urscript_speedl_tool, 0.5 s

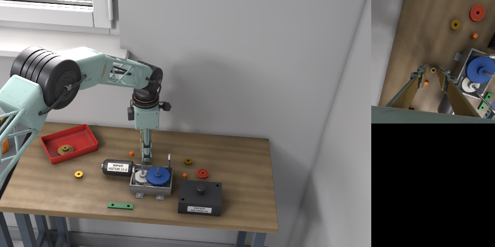R -86 1209 1234, 0 100 0, 15 0 -99, 36. Camera 1237, 3 65 76, 100 -5 0

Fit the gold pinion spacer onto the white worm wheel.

speedl(in_tool([0.000, 0.000, 0.002, 0.00, 0.00, 0.00]), a=5)
rq_move(255)
